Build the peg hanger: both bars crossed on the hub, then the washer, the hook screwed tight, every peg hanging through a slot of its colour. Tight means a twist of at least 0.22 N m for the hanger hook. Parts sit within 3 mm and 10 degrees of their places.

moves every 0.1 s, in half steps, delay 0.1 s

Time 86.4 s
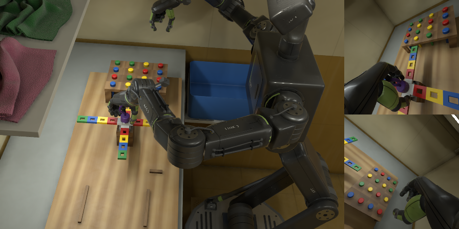C543 R503721614501600500400501501021t515521625i515572625m506543574r490540566l479539559e575717653 L478757523500600500569500427042t515482624i521425625m504424625r487424622l473422609e523698435

L502496501502410501500
L501496503503400502500
L500498504502396504500e476500583
L499498502502394501500
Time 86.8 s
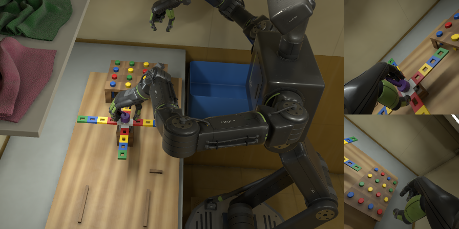C543 R503721614501600500400501501021t515521625i515572625m506543574r490540566l479539559e575717653 L478757524500600501599500488042t515481625i521425625m504424625r487424622l473422609e520698444

L500498500500394500500e482506603
L500498500500396500500
L502500501501396498500e496504599
L503500499501396498500e503490599
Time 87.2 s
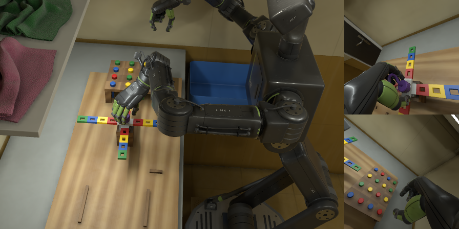C543 R503721614501600500400501501021t515521625i515572625m506543574r490540566l479539559e575717653 L477758525499600501579500562042t515481625i521425625m504424625r487424622l473422609e516699464

L500496500500396500500
L500498500500402500500e512516588
L502500497500436500500
L502498497500476500500
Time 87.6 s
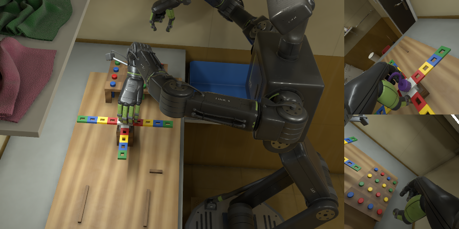C543 R503721614501600500400501501021t515521625i515572625m506543574r490540566l479539559e574717653 L476758525500600500514500599042t515481625i521425625m504424625r487424622l473422609e517700485

hold
hold
Lt500495500i500504500m500504500r500505500l500503500
L501498498500504500500t500488500i500512500m500511500r500512500l500511500
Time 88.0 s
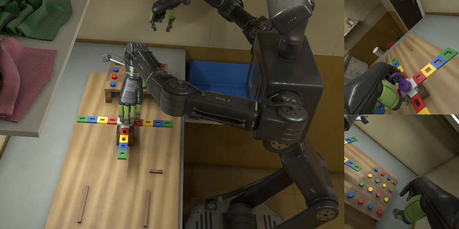C543 R503721614501600500400501501021t515521625i515572625m506543574r490540566l479539559e574717653 L476758525500600500512500599040t515481625i521425625m504425625r487425622l473423609e517701485

L498498499500508500500m500512500
L497496498502516501500t500497499i500501500m500498500r500502500l500503500
L498498499502528501500t501490496i500503498m500496499
L500500500500552500500t502480492i499509496m501498498
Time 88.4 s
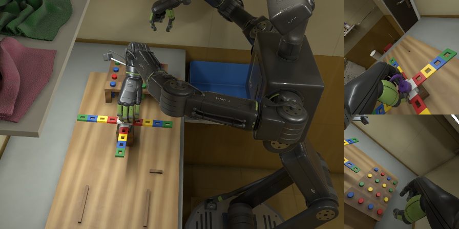C543 R503721614501600500400501501021t515521625i515572625m506543574r490540566l479539559e574717653 L476758525500600500525500597028t515472624i521429626m504430625r487432622l472430610e517700483

L501500498499578502500t502483494
L504500498499590502500t501483495i500516496m500507499r500503500l500503500
L505500499500592500500t501486496
L505500499500592500500t501489497i500514497m500505499
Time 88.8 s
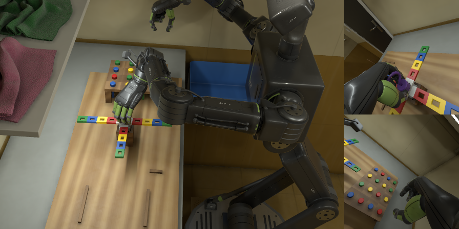C543 R504721614501600500400501501021t515521625i515572625m506543574r490540566l479539559e574717653 L476758525499600500572500570024t515469623i521429625m504430624r487432622l472431610e516697472

L504502500498594499500t502486496
L504502500498594499500t502481494i499515497m501505499
L505500499499592497500t503478492i500516496
L505502499499592497500
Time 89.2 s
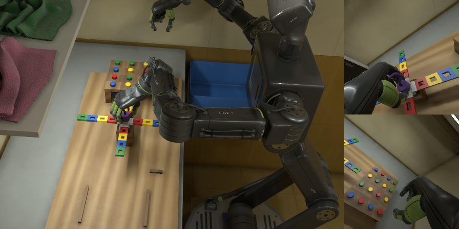C543 R503721614501600500400501501021t515521625i515572625m506543574r490540566l479539559e575717653 L477758525500600499600500507024t514469623i521430625m504431625r487434622l472432610e517695455

L505502499499594497500t503478492i499518495m500508497r500502500l500502500
L507502500499594497500i499518495
L508502498499594497500
L508502498501594498500
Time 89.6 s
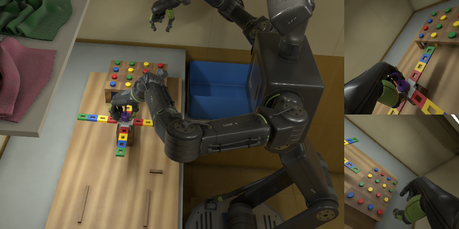C543 R503721614501600500400501501021t515521625i515572625m506543574r490540566l479539559e575717653 L477758524500600499581499441023t514469623i521430625m504431625r487436622l472434610e521697440

L506504497502594497500
L506504497500594496500
L506502497499596497500
L506502497499598497500
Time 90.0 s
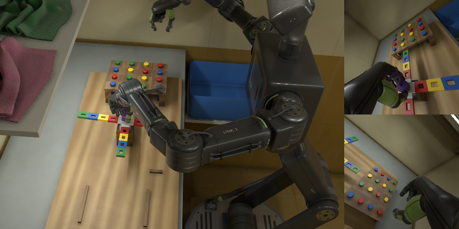C543 R503721614501600500400501501021t515521625i515572625m506543574r490540566l479539559e575717653 L477757524499600500525500403023t514469623i521430625m504431624r487436622l472434610e522703436

L506504497500598496500t505478493
L506504497499596495500
L506502497499586495500
L508502498500554496500
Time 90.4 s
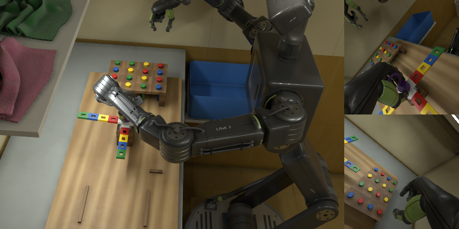C543 R503721614501600500400501501021t515521625i515572625m506543574r490540566l479539559e575717653 L476758523498600500456499410023t515470623i521430625m504432624r487436622l472434610e518710450

hold
hold
hold
L508500498499488497500t503483495i500511497m500504499
